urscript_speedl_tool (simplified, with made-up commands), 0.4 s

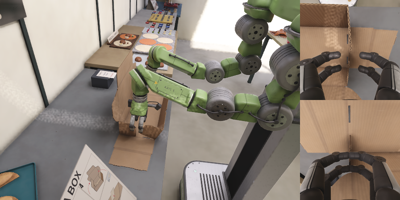R -12 620 943, -31 95 5, -16 0 -99, 0, tips 19 -6 128, 18 3 128, -18 5 130, -18 -5 130. L -11 614 655, 0 100 0, -17 0 -99, 40, tips 18 28 130, 18 -28 130, -18 -28 131, -18 28 130. Base. Camera 697, 4 58 81, 100 -7 0

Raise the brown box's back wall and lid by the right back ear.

right: speedl(in_tool([0.000, 0.000, 0.000, 0.00, 0.00, 0.00]), a=5)
right: rq_move(255)
right: set_thumb([0.000, 0.000, 0.000])
right: set_index([0.000, 0.000, 0.000])
right: set_middle([0.000, 0.000, 0.000])
right: set_ring([0.000, 0.000, 0.000])
left: speedl(in_tool([0.002, -0.001, 0.095, 0.00, 0.00, 0.00]), a=5)
left: rq_move(174)
left: set_thumb([0.000, 0.000, 0.000])
left: set_index([0.000, 0.000, 0.000])
left: set_middle([0.000, 0.000, 0.000])
left: set_ring([0.000, 0.000, 0.000])
set_base([0.000, 0.000, 0.000])
